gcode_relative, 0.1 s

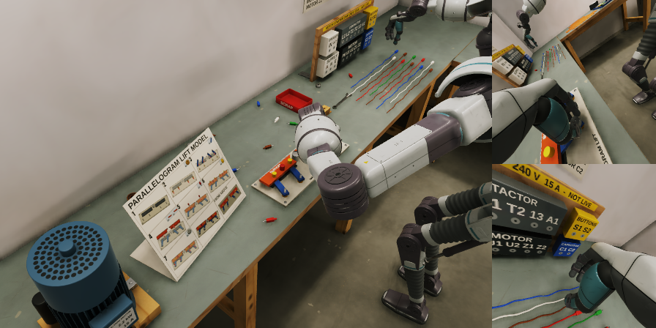R 662 -741 154, 0 0 -100, 77 -63 0, 38, tips 21 28 154, 34 87 154, 9 87 154. L 515 197 53, 1 0 -100, 2 100 0, 16, tips 22 -40 153, 34 -77 155, 9 -76 154. Base. Camera -5 1363 1085, 47 -58 -67, -78 -63 0

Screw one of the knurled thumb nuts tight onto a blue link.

T2 G91 G1 X-0.4 Y0.2 Z-0.2 A0.1 B0.1 C-9.1 S1.2
